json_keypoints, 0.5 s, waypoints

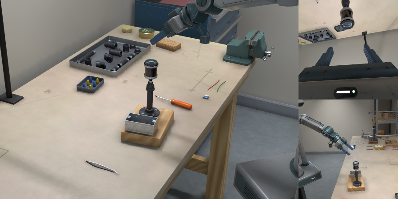R 527 338 339, 59 44 -68, -59 81 1, 81. Camera -860 886 920, 82 -30 -48, -33 -94 3
{"arm": {"points": [455.9, 284.9, 420.2, 556.3, 296.7, 338.1, 497.2, 378.4, 339.5]}}

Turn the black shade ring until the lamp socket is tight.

{"arm": {"points": [453.9, 285.3, 420.1, 555.1, 297.5, 339.1, 496.0, 379.2, 340.4]}}
